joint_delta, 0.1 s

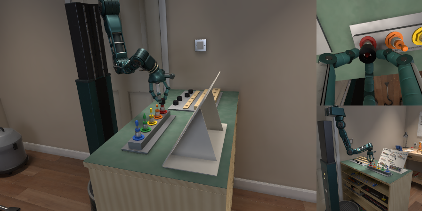R joints 34 11 102 44 -103 105, 429 -140 978, 7 0 -100, -58 -81 -4, 27, tips 0 -30 153, 20 12 153, -11 6 152. Torso joints 831. Base. Camera 905 -1141 1332, -41 85 -33, 91 42 -7

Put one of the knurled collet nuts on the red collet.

R500494478496521479485t500508498i493496497m504498498 B500500500
